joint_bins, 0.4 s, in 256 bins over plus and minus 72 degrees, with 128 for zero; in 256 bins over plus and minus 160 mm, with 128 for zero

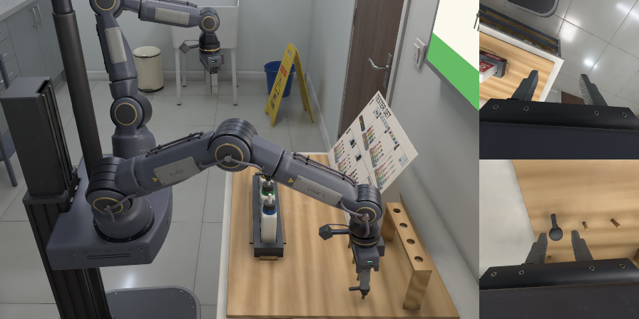R joints 6 59 -22 48 1 62 -11, 655 -376 82, 11 -1 -99, 12 99 0, 39. L joints -9 -8 -15 108 -22 78 12, 320 328 295, 0 0 -100, -23 97 0, 67. Torso joints 538. Base. Camera 292 -1119 907, 7 84 -53, 100 -9 0

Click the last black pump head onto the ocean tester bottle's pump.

129 130 128 125 128 129 127 91 128 128 128 128 128 128 128 156 128 128 128 128
